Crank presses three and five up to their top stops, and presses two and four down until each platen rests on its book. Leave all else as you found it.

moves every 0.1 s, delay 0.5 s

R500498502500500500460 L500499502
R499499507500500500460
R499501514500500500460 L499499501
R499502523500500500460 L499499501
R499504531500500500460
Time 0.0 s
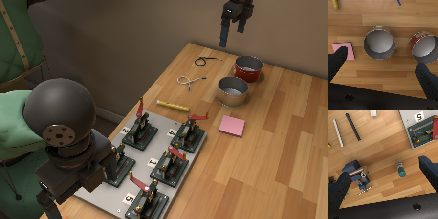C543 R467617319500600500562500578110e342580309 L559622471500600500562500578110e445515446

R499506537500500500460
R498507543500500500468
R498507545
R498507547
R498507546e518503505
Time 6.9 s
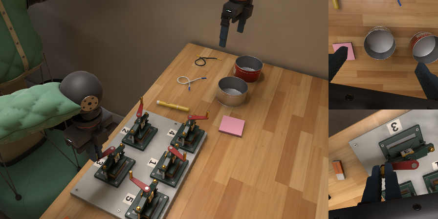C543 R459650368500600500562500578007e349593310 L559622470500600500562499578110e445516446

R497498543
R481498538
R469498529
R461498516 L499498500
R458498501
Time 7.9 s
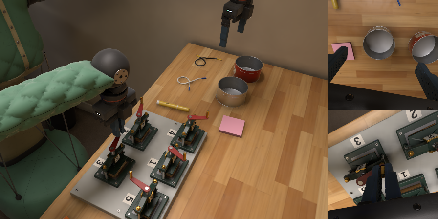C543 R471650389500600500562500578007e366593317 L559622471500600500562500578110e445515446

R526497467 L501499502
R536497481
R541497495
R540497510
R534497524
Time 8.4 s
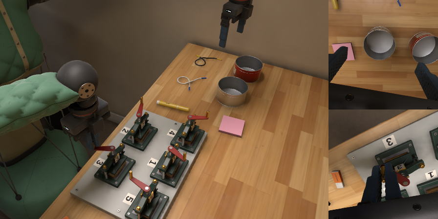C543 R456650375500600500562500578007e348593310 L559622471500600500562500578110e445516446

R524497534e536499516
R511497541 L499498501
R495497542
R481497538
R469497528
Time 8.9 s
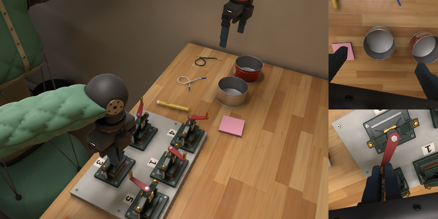C543 R474649366500600500562500578007e360594314 L559622471500600500562500578110e445516446

R461497516
R459497500
R462497485
R471497475
R482497470e471501489
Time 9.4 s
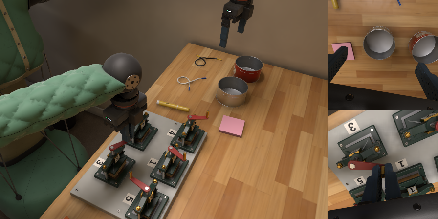C543 R478649384500600500562500578007e370592319 L559622471500600500562500578110e444516446

R493497473
R500497480 L500500502
R502497489
hold
hold
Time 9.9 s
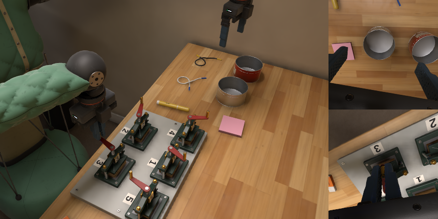C543 R458649384500600500562500578007e354593312 L559622471500600500562500578110e445516446

hold
R501497500 L500499501
R501497498
R502497496
R502497496
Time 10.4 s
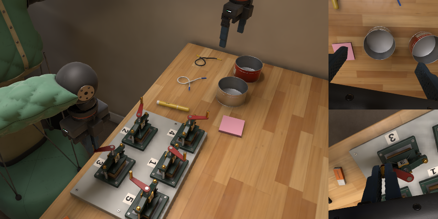C543 R456649374500600500562500578007e348593310 L559622471500600500562500578110e445515446

R502497496
R503497497
R503497497
R503497497
R500498502
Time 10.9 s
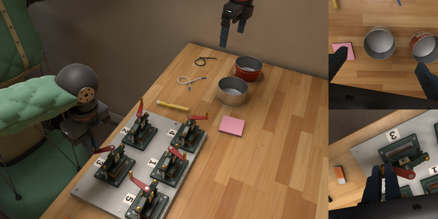C543 R456649372500600500562500578007e347593309 L559622471500600500562500578110e445515446

hold
hold
L499499502
hold
hold
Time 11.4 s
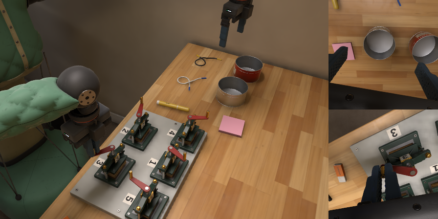C543 R457649371500600501562500578007e347593309 L559622471500600500562500578110e445515446

R500498502499500500521
R500497501
R500497501500500499500
hold
R499496501
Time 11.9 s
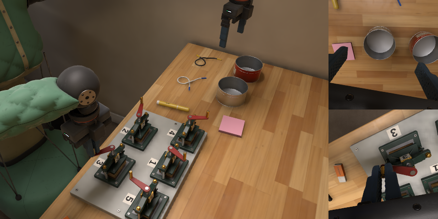C543 R457649371500600500562500578007e347593309 L559622471500600500562500578110e445515446

R500492502 L500499501
R502486501
R504481499
R511480495
R520482489
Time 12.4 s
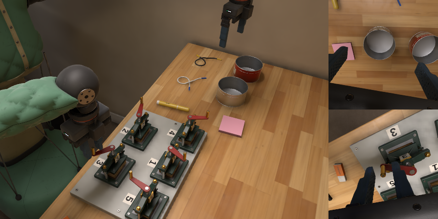C543 R457648371500600500562500578028e347593309 L559622471500600500562500578110e445515446

R528487483
R534493479
R535500479e525501509
R533505480
R527510484
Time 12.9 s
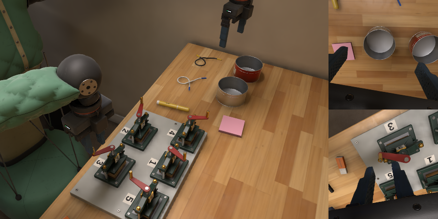C543 R461640369500600500562500578028e349590310 L559622471500600500562500578110e445515446

R518516490
R509519495
R503519499
R500516501
R499510502
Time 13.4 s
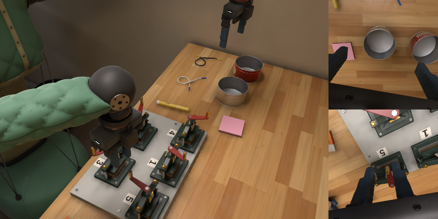C543 R477639358500600501562500578028e359589314 L559622470500600500562500578110e445515446

R500505502
R500501501
hold
hold
hold
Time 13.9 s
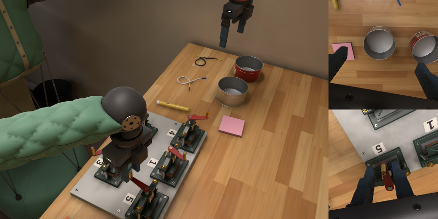C543 R482650355500600500562500578028e362594315 L559622471500600500562500578110e445515446

R500499502500500500472
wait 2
R499498501
R497498498
R494498493
R493498486
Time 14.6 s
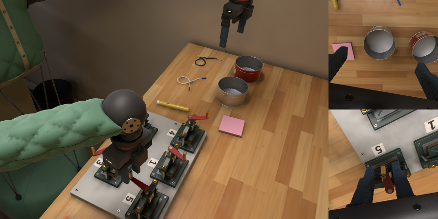C543 R482651355500600500562500578023e362595315 L559622471500600500562500578110e445515446

R494498477
R501498470
R511497465
R525497469
R536497479
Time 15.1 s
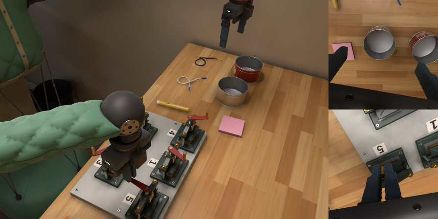C543 R481651354500600500562500578007e361595314 L559622471500600500562500578110e445515446

R541497496e544499520
R542497511e546501523 L499498502
R533497525e542505522
R523497536e533503519
R508497543
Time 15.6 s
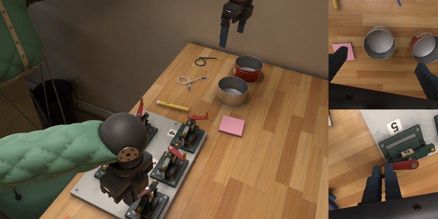C543 R485651337500600500562500578007e361595314 L559622471500600501562499578110e445515446

R492497544 L499497501
R477497536
R465497526500500500500
R459497511 L499499500
R457497496
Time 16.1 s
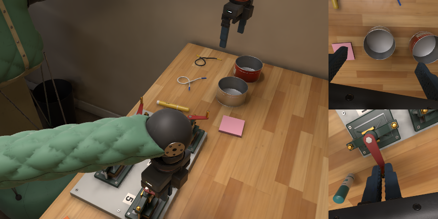C543 R503651342500600500563500578007e379594323 L559622471500600500562500578110e445515446

R462497481
R471497468
R487497461
R503497458 L500499502
R519497464
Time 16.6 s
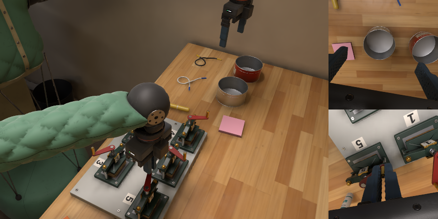C543 R492651360500600500562500578007e371594319 L559622471500600500562500578110e445515446

R532497474
R540497489e540499518
R542497504e545499522
R537497519e545504523
R529497532
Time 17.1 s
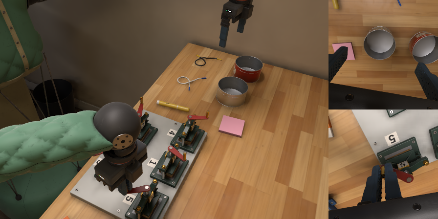C543 R480650345500600500562500578007e358595313 L559622471500600500562499578110e445516446

R516497541 L499498501
R500497545
R483497540 L498498501
R470497532
R461497518
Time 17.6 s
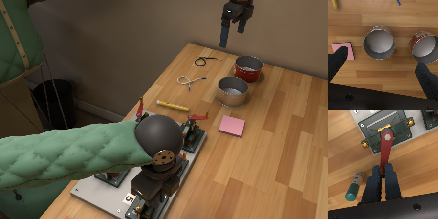C543 R500650338499600500562500578007e375594321 L559622471500600500562500578110e445515446

R457496503
R460496487
R468496474 L500499501
R481496464e479502491
R496496459e493500497
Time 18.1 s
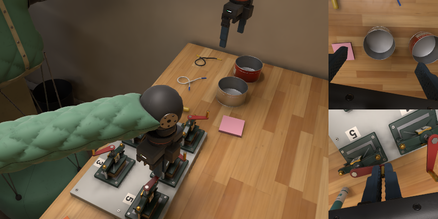C543 R498650359500600500562500578007e376594322 L559622471500600500562500578110e445515446

R513496461 L500500502
R528496467
R537496482
R542496497 L500499502
R540496513
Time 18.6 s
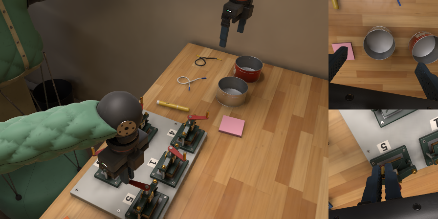C543 R480650350500600500562500578007e359594313 L559622471500600500562500578110e445515446

R533496527
R521496537
R507496544 L499498501
R490496543
R475496537
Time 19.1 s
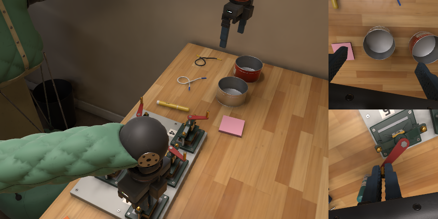C543 R495649335500600501562500578007e369594318 L559622471500600500562500578110e445515446

R464496524e483501490
R458496510e475501486
R458496494e469504484
R463495479e468502485
R474495468
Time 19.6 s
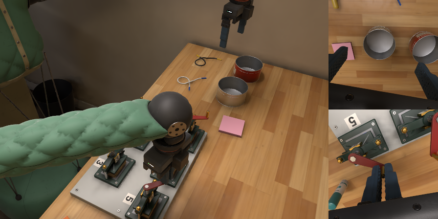C543 R504649352500600500562500578007e379594323 L559622471500600500562500578110e445515446

R489495460
R504495461 L500499502
R516495468
R519495480
R516495491
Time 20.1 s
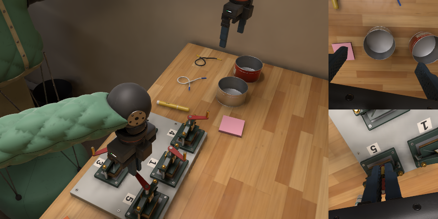C543 R485649357501600500562500578007e363593315 L559622471500600500562500578110e445515446

R510495496 L499498502
R504495500
hold
hold
hold
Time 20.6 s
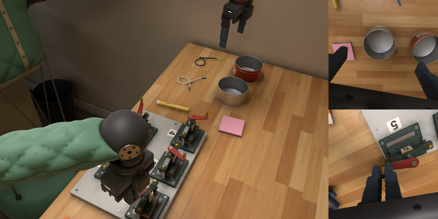C543 R485649337500600500562500578007e360594314 L559622471500600501562500578110e445516446

R501495501
R504495500
R505495500
R505495500
R505495500
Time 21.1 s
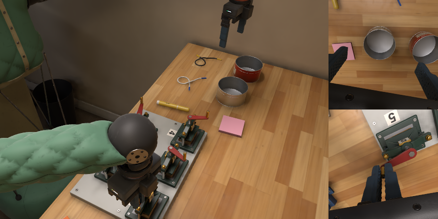C543 R487649336500600500562500578007e362594315 L559622471500600500562499578110e444515446

R505495501
R505495501
R499496502500500500500
R499495501
hold
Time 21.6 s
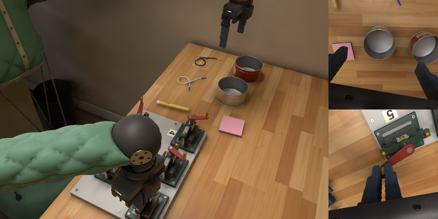C543 R490649335500600500562500578007e364594315 L559622471500600500562500578110e445515446

hold
hold
hold
R500495501500500500521
R500497501499500499500
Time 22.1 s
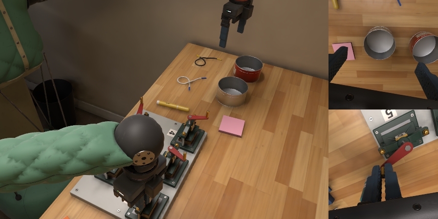C543 R490649335500600500562500578007e365594316 L559622471500600500562500578110e445516446

hold
R499497501500500500500
hold
R500497501
R500491502
R499483506
R498477511
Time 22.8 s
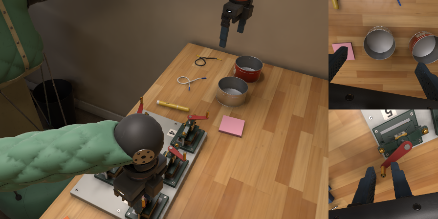C543 R491648335501600500562500578028e365593316 L559622471500600500562500578110e445515446

R498479522
R498485535
R498490545
R497495550
R497498554
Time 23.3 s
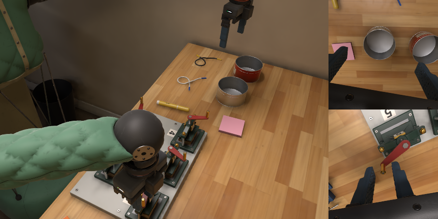C543 R491646335500600500562500578028e365592316 L559622471500600500562500578110e445516446

R496498553
R496498554e521501511
R496499555e522500512
R496499554
R497498552
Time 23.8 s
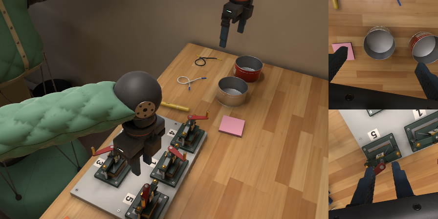C543 R489638355500600500562500578028e368589318 L559622471500600500562500578110e445516446

R497498554
R496499553
R496500552
R496501547
R497506540
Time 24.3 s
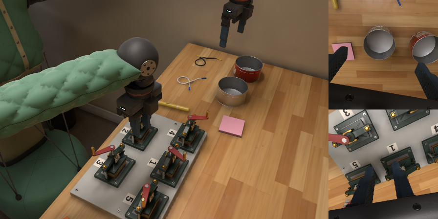C543 R488638384500600500562500578028e377587323 L559622471500600500562500578110e445516445

R497512532
R497516520
R498518509e506512504
R498517503e503510502
R499511501e502510501
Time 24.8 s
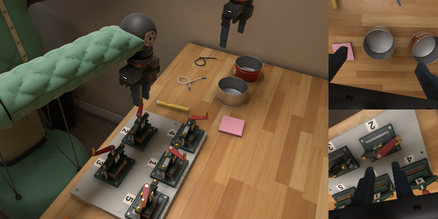C543 R486639412500600500562500578028e390587331 L559622471500600500562500578110e445516445

R499506500
hold
hold
hold
hold
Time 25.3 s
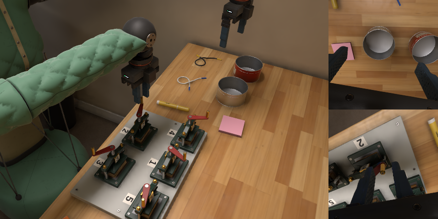C543 R486647422500600500562500578028e395591335 L559622471500600500562500578110e445516446

hold
R498498500
R497498499
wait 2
R499499501500500500472
hold
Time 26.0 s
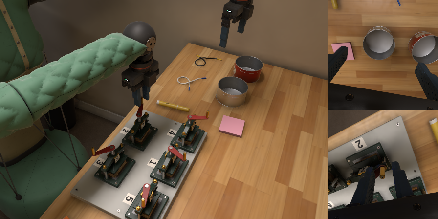C543 R486650422500600500562500578028e395592335 L559622471500600500562500578110e445516446

R499498500
hold
hold
hold
hold
R503498499
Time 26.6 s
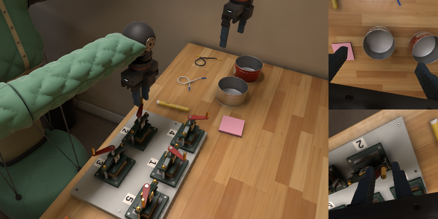C543 R485650422500600500562500578016e395592334 L559622471500600500562500578110e445516446

R509498498
R515498494
R520498488
R521498477
R517499466
R504499460
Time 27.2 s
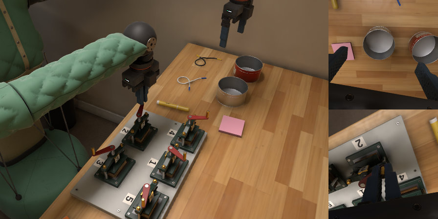C543 R486650422500600500562500578007e395592335 L559622471500600500562500578110e445516446

R489499460
R474499466 L498498500
R463499477
R458499493
R458499508
